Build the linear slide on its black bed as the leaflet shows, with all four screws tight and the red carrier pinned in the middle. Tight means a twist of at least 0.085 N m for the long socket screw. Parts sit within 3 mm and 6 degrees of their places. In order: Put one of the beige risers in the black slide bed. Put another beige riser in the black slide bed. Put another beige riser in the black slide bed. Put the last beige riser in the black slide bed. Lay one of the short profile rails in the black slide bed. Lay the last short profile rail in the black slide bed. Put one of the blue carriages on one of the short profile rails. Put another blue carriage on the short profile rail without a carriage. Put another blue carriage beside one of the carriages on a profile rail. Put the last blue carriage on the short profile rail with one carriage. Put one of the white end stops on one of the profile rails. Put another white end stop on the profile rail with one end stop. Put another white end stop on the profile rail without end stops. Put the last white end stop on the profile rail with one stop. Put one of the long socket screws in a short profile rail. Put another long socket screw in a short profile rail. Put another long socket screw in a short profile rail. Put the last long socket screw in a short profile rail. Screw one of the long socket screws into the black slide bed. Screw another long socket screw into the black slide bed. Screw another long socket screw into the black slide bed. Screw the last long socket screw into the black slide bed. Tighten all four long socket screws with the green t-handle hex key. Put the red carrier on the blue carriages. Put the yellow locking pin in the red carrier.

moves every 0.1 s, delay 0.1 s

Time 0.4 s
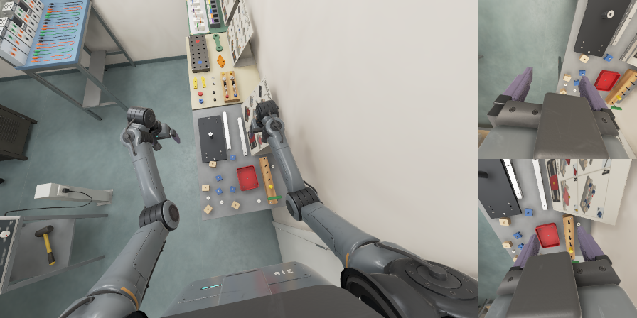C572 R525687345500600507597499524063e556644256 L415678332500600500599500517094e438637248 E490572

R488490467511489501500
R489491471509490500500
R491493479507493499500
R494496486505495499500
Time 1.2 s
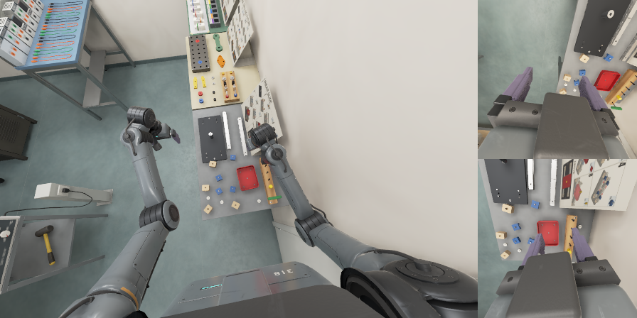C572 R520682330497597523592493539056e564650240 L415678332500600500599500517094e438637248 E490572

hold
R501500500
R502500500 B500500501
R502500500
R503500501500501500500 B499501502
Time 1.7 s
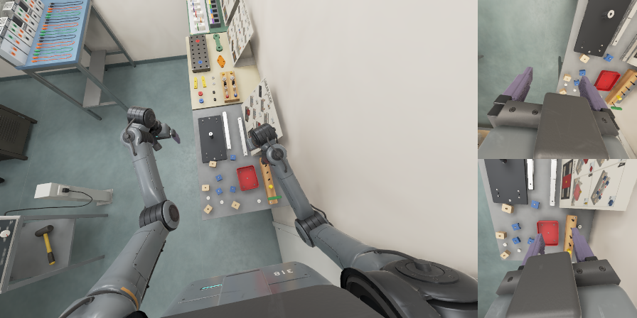C572 R520682330497597523592493539056e564650240 L415678332500600500599500517094e438637248 E490572

R505500501 B499502504
R505501500500501500500 B499502505
R506500501500501500500 B499502505
R508500501500501500500 B499502505
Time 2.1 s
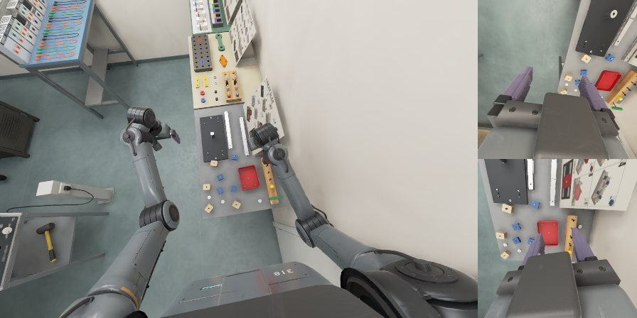C572 R524680327497597523592493538056e566648236 L416676328500600500598500517094e439635244 E490572

R508500501500501500500 B499503506
R509500501500502500500 B499503507
R510500501500502500500 B498503508
R512500501500502500500 B498504509
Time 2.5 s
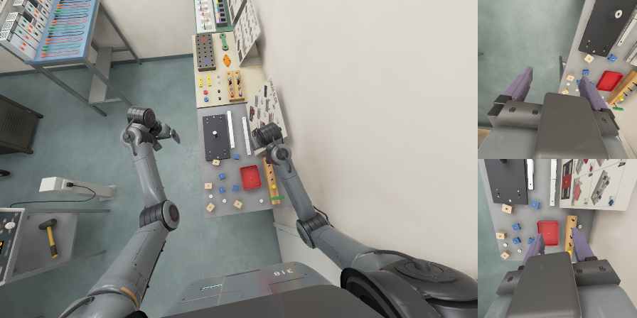C571 R522681327498597523593494536056e561649235 L411677328500600500598500517094e434636244 E490572

R512500501500502500500 B498504510
R513500502500502500500 B498504510
R515500501500502500500 B498504511
R515500501500502500500 B498505512
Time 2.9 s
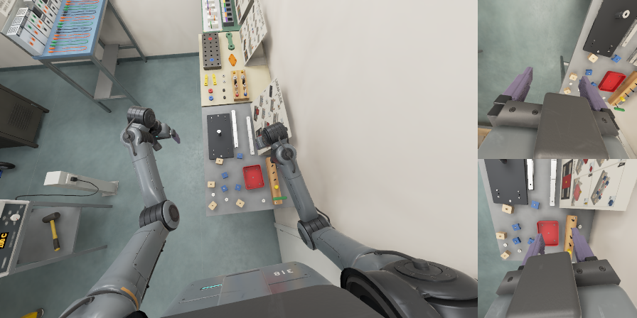C572 R534681327498597523594494534056e569650234 L417677327500600500598500518094e441637243 E490572

R515500501500502500500 B497505512
R517500501500503499500 B497505513
R518500500500503499500 B497506514
R519500501500503500500 B497506514
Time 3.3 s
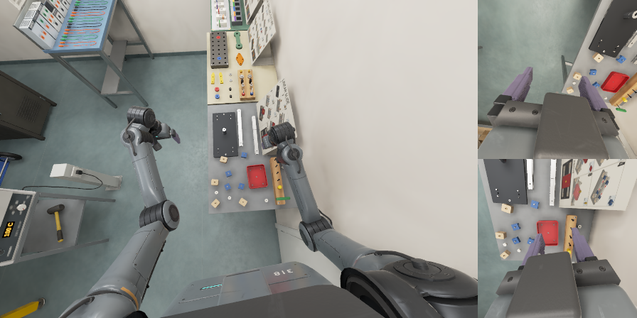C572 R535679326500597523595493529056e562648230 L410675326500600500599500517094e433634242 E490572

R519500500500503500500 B497506515
R521500500500503500500 B497506516
R521500500500503500500 B497507516
R521500500500504500500 B496507517
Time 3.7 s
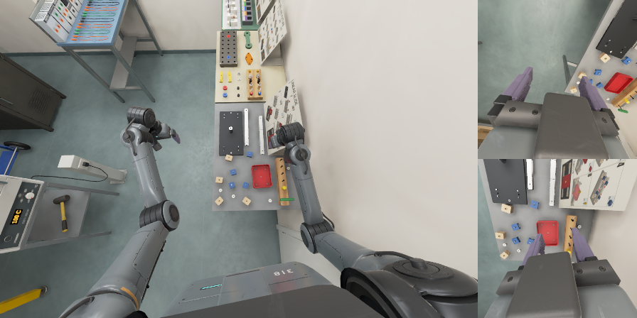C572 R547681326500597523596494526056e567651228 L412677324500600500598500518094e436637241 E490572

R522500499500504500500 B496507517
R524500498500504500500 B496508518
R524500499500504500500 B496508519
R524500498500504500500 B496508519
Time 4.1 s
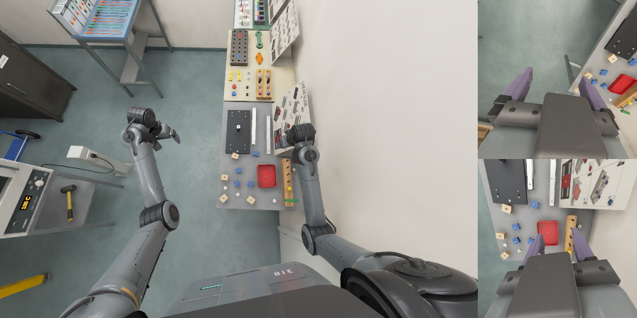C572 R557679327502597523598494519056e566649227 L412675327500600500598500518094e435635243 E490572

R526500497500504499500 B496508519
R526500497500504499500 B496508520
R526500497500504500500 B496508521
R527500496500504500500 B495508521
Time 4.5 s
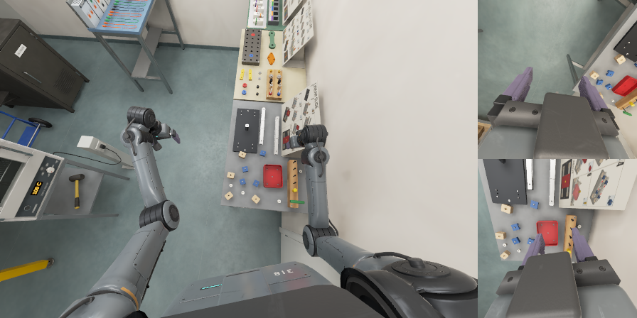C572 R571681329503597523599493514056e570651228 L414677328500600500598500519094e439636244 E490572

R527500496500504500500 B495509521
R528500495500504500500 B495509522
R527500495500505500500 B496509523
R529500494500505499500 B496509523
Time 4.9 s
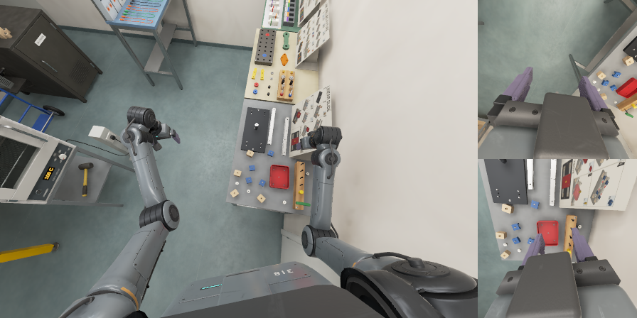C572 R583681323504597523600494507056e569651224 L414677325500600500598500518094e439636241 E490572

R530500494500505499500 B495510523
R529500492500505500500 B495510523
R528500492500504500500 B495510523
R529499492500504500500 B495509524
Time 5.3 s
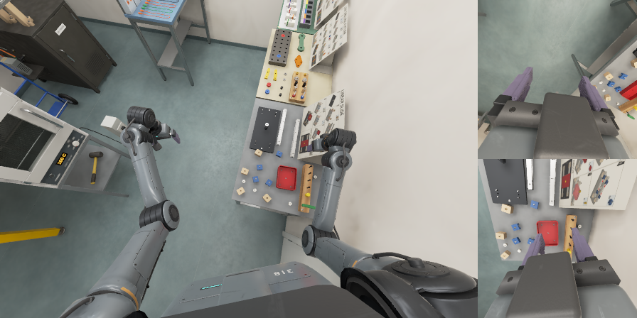C572 R594681323506597522600494499056e568651227 L414678330500600500599500517094e438637247 E490572

R530500491500505500500 B495509524
R530500490500505500500 B495510524
R530500490500505499500 B494510524
R529500489500505499500 B494510524
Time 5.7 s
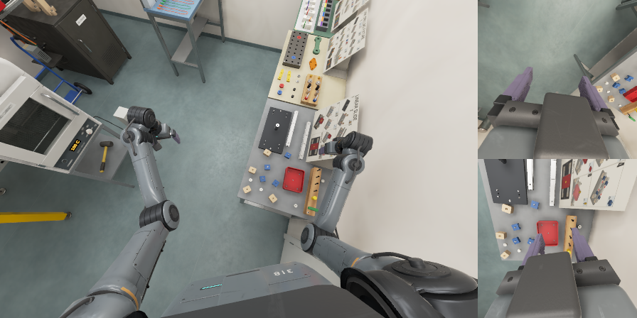C572 R609680319508597522600494494056e570650227 L414676325500600500598500520094e439635242 E490572

R530500487500505500500 B495510525
R529500488500505500500 B495510525
R529500488500505500500 B495510525
R530500486500505500500 B495510525
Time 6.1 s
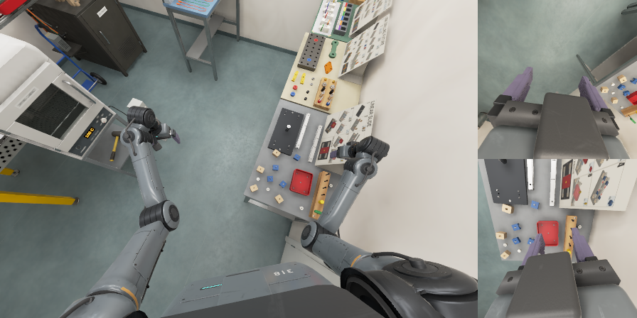C572 R624681313510597521599494484056e572651227 L418677329500600500599500517094e442637246 E490572

R529500486500506500500 B495510525
R529500485500506499500 B495511525
R529500484500505499500 B494511525
R527500484499505500500 B494510524
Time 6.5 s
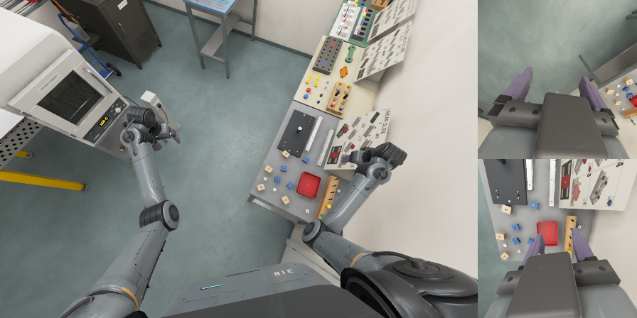C572 R636679307511597521597493478056e573649229 L416675327500600500598500518094e441635244 E490572

R527500484499505500500 B495510524
R528499484500505500500 B495510525
R526500483500505500500 B495510525
R526500482500505499500 B495510524
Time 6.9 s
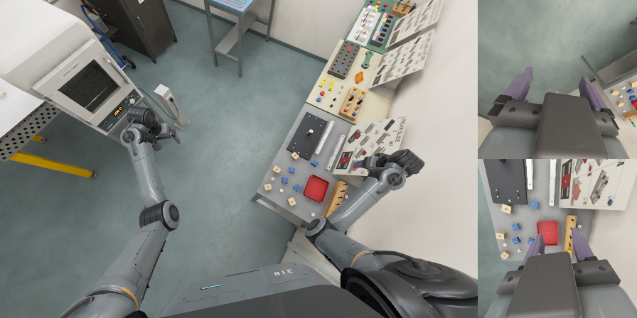C572 R645680299512597519595494470056e573649231 L412676325500600500598500519094e437635241 E490572

R526500482500505499500 B495510524
R525500482500505500500 B495509524
R524500482500505500500 B495509524
R524500482500505500500 B495510523
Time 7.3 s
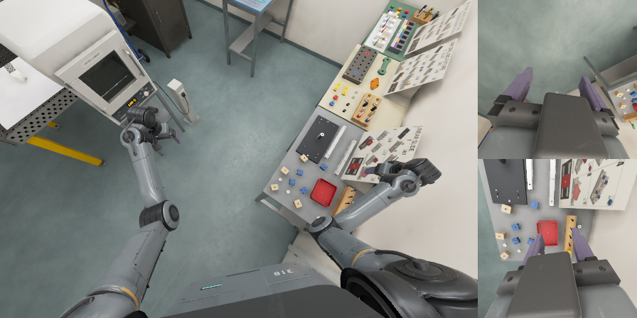C572 R654686289514597518593494463056e574654229 L411682325500600500598500518094e435641242 E490572

R523500481500504500500 B495510523
R522500481500504500500 B495509523
R522499481500505499500 B495509522
R522500480500505499500 B495509522
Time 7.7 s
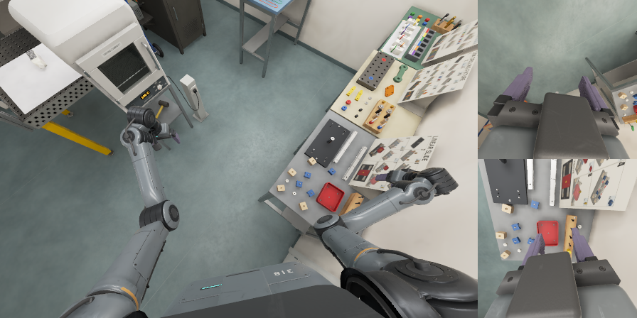C572 R669681283515597518590494457056e582648233 L414677325500600500598500519094e438636241 E490572

R520500480499504500500 B495509522
R519500481499504500500 B496509521
R520500481500505500500 B496508521
R519500481500504500500 B496508521
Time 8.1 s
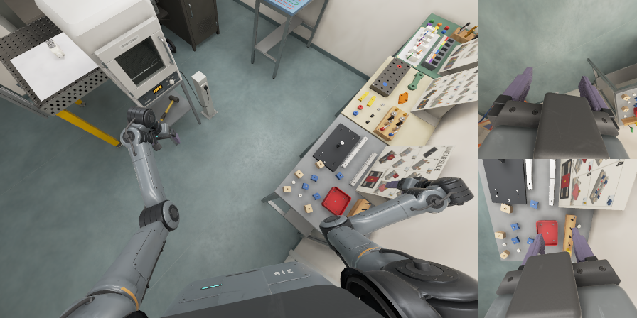C572 R676683273516597516586494450056e584650232 L412679325500600500598500518094e436639241 E490572

R518499482500504500500 B495508520
R516500482500504500500 B496508519
R516500481500504500500 B496508519
R515500482500504499500 B496508519
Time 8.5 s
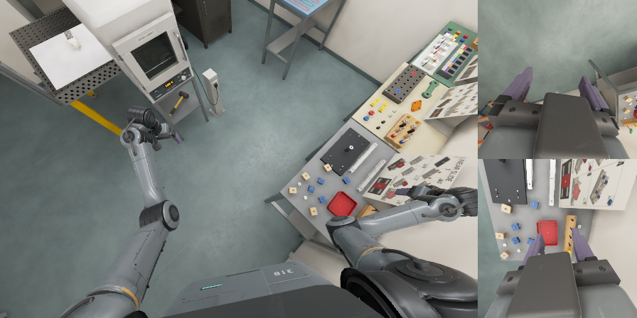C571 R685681266517597515583494445056e590647234 L413677327500600500598500518094e437637243 E490572

R514500482500504499500 B496507518
R514500482500503500500 B496507517
R515499484500503500500 B497507516
R512500484500503500500 B497507516
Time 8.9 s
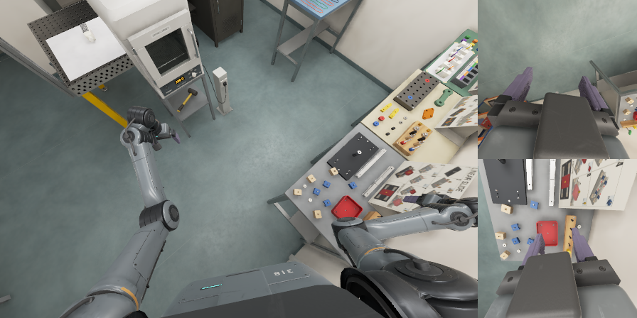C571 R693681261518597515581493441056e596645234 L415677327500600500598500518094e440636244 E490572

R511500484500503500500 B497506516
R511500484499503500500 B497506515
R511500485499503500500 B497506514
R510500486500503500500 B497506514
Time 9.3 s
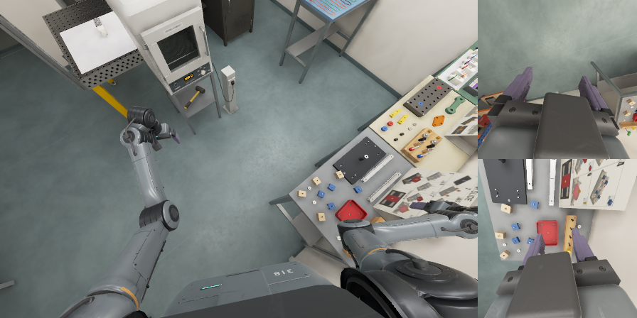C572 R694680249519597513577493437056e595643229 L411676326500600500598500517094e435636242 E490572

R509500486500503500500 B497505513
R509499487500503500500 B497505512
R509499488 B498505511
R507501489500502500500 B498504511
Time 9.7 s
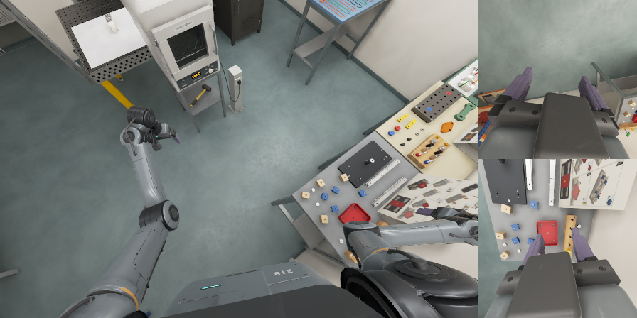C571 R700681246519597512575494434056e601643231 L414677328500600500598500518094e437637244 E490572

R506500490 B498504510
R507499489500502499500 B498504509
R506500490500502500500 B498504508
R505501492500502500500 B498503508
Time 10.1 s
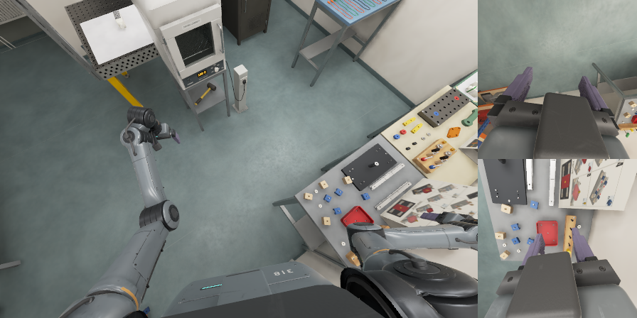C572 R698681236520597512572494431056e598641225 L409677324500600500599500517094e432636240 E490572

R505500492 B499503507
R504500493500501500500 B499502506
R503500495500501500500 B499502506
R503499495500501500500 B499502505
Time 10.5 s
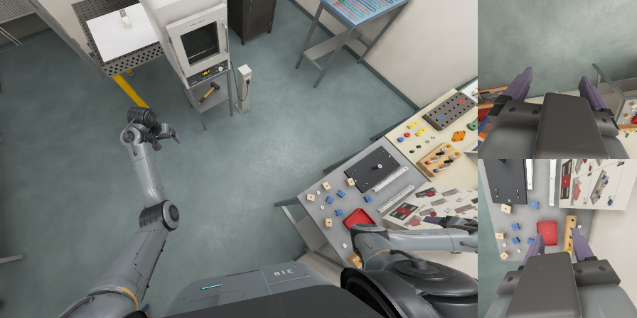C571 R703682242520597512572493430056e602643232 L411678331500600500598500518094e435638247 E490572

R502500495500501500500 B499502504
R502500496 B499501503
R502500498
B500501501
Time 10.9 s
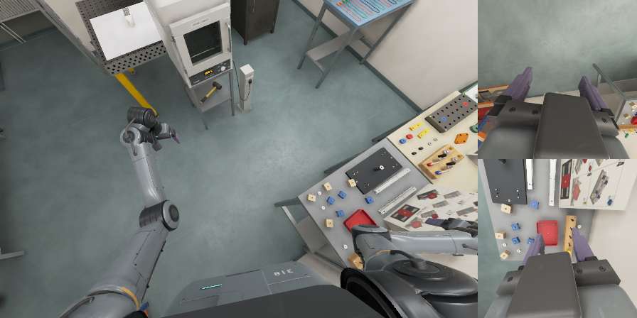C571 R704682240520597511571493429056e603642232 L412678332500600500598500518094e435638248 E490572

R500500499
hold
hold
hold
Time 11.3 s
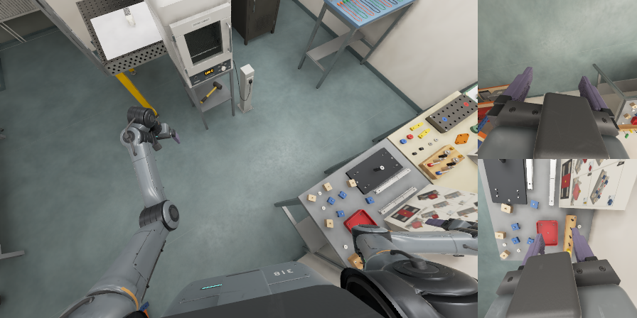C571 R704682239520597511571493429056e603642231 L412678332500600500598500518094e435638248 E490572

hold
R500501500 L500501500
R500504500e500504500 L500504500e500504500
R500508500e500509500 L500508500e500509500
R500513500e500514500 L500513500e500514500
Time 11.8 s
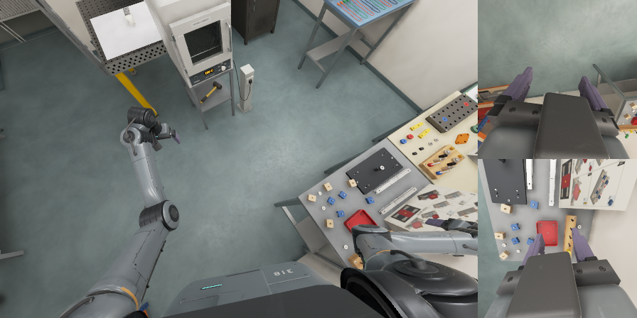C571 R704683239520597511571493429056e603642231 L412679332500600500598500518094e435638248 E490572

R500518500e500518500 L500518500e500518500
R500522500e500520500 L500522500e500520500
R500526500e499521500 L500526499e499521499
R500525500e499521500 L500524500e499521499
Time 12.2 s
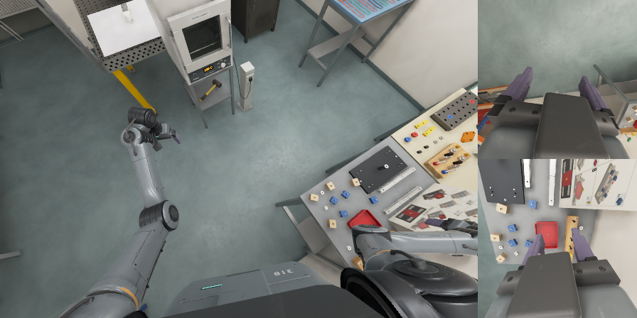C571 R705685237521597511570493429056e604644229 L413681331500600500599500517094e436639246 E490572

R500521500e499521500 L500521500e500521500
R500519500e500521500 L500519501e500521500
R500520500e500521500 L500520500e500521500
R500521500e500521500 L500521500e500521500
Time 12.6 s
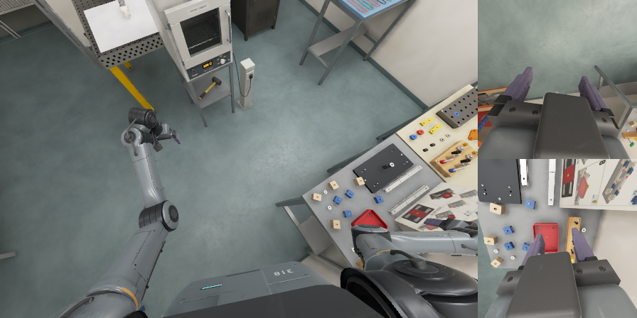C572 R705683235521597511570493429056e604642228 L414679330500600500599500517094e436637246 E490572

R500521500e500521500 L500521500e500521500
R500521500e500521500 L500521500e500521500
R500521500e500521500 L500521500e500521500
R500520500e500521500 L500520500e500521500
